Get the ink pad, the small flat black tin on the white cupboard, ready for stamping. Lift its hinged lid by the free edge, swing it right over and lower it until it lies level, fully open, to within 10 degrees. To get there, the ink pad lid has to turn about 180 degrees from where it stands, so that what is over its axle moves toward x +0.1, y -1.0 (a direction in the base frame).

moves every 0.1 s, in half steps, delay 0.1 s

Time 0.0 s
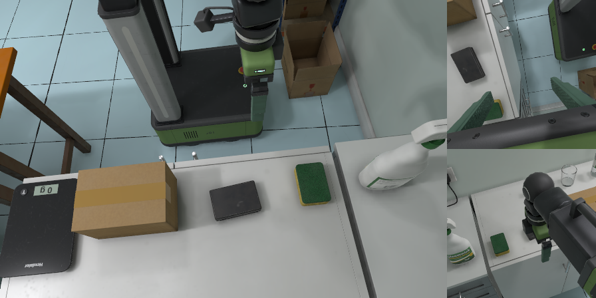C565 R508629340500600500492500600110e502562364

hold
R498500492500500504500
R492500476498498512500
R486498456498496522500
R478492436496492532500
R474486420494492540500
R468478410494492546500
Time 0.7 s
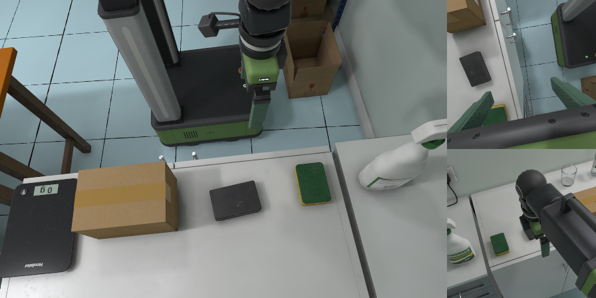C565 R506628334490599499490500600110e506562359

R468470404492492550500
R468460400492492550500
R466452400492492550500
R466444398492492550500
R470440404492492548500
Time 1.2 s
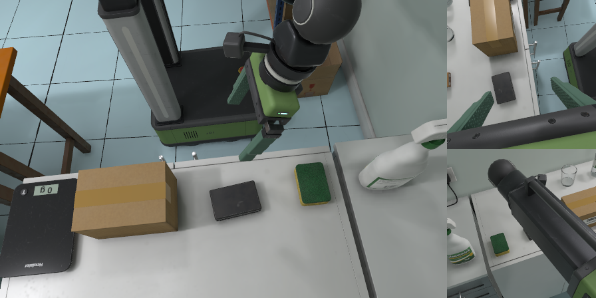C565 R499622314458590493484500599110e519562342

R472438412490494544500
R478444428492496538500
R482454444494496528500
R490468464496498520500
hold
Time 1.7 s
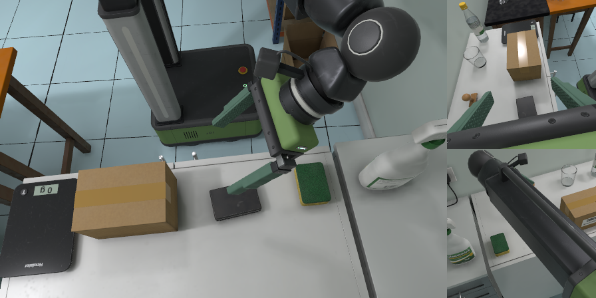C565 R494611297434574487481500598110e529562329

R498492494
hold
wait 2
R502502500
R502510500e500510502
R500522500e500522502
